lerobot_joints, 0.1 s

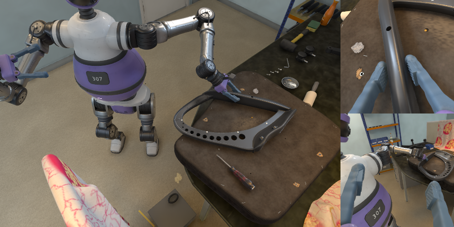R joints 61 18 -20 100 -49 87 -9, 374 -63 468, -51 86 -7, 80 45 -40, 100. L joints 95 128 -106 128 -153 75 89, 216 708 160, 18 77 -61, 97 -23 0, 28. Torso joints 271. Camera 941 490 983, -58 -9 -81, -11 99 -3
{"right_j1.pos": 60.9, "right_j2.pos": 17.9, "right_j3.pos": -19.7, "right_j4.pos": 99.9, "right_j5.pos": -48.8, "right_j6.pos": 87.0, "right_j7.pos": -8.6, "right_grip.pos": 100, "left_j1.pos": 94.6, "left_j2.pos": 128.3, "left_j3.pos": -106.2, "left_j4.pos": 127.8, "left_j5.pos": -153.1, "left_j6.pos": 75.2, "left_j7.pos": 88.9, "left_grip.pos": 28, "t1.pos": 270.9}

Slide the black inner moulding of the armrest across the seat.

{"right_j1.pos": 60.9, "right_j2.pos": 17.9, "right_j3.pos": -19.6, "right_j4.pos": 99.9, "right_j5.pos": -48.7, "right_j6.pos": 87.0, "right_j7.pos": -8.6, "right_grip.pos": 100, "left_j1.pos": 94.1, "left_j2.pos": 129.1, "left_j3.pos": -106.5, "left_j4.pos": 131.2, "left_j5.pos": -153.6, "left_j6.pos": 76.8, "left_j7.pos": 90.3, "left_grip.pos": 1, "t1.pos": 270.8}
